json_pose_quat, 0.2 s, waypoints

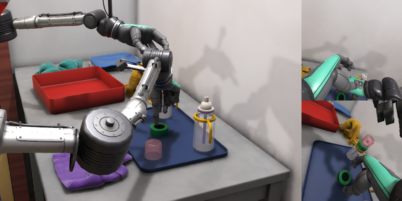R 634 91 65, 0 -1 -100, 59 81 -1, 68, tips 15 5 124, 24 89 125, 7 89 125, -10 40 66, -22 39 59. L 638 128 244, 16 -88 -46, -99 -17 -2, 40, tips 15 -19 125, 24 -74 126, 6 -74 126, -10 -41 66, -21 -39 59. Base. Camera 217 -855 530, 35 86 -38, 93 -38 1
{"right": {"position": [0.634, 0.091, 0.065], "rotation": [0.001, -0.308, -0.951, 0.004], "gripper": 0.068, "thumb": [0.015, 0.005, 0.124], "index": [0.024, 0.089, 0.125], "middle": [0.007, 0.089, 0.125], "ring": [-0.010, 0.040, 0.066], "little": [-0.022, 0.039, 0.059]}, "left": {"position": [0.638, 0.128, 0.244], "rotation": [0.331, 0.650, -0.553, 0.402], "gripper": 0.040, "thumb": [0.015, -0.019, 0.125], "index": [0.024, -0.074, 0.126], "middle": [0.006, -0.074, 0.126], "ring": [-0.010, -0.041, 0.066], "little": [-0.021, -0.039, 0.059]}, "base": [0.000, 0.000, 0.000]}

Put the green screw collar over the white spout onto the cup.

{"right": {"position": [0.635, 0.093, 0.057], "rotation": [-0.001, -0.307, -0.952, 0.001], "little": [-0.021, 0.039, 0.059]}, "left": {"position": [0.636, 0.132, 0.244], "rotation": [0.342, 0.650, -0.543, 0.408], "gripper": 0.041, "index": [0.024, -0.074, 0.125], "middle": [0.006, -0.074, 0.125], "ring": [-0.010, -0.041, 0.065]}, "base": [0.000, -0.001, 0.000]}
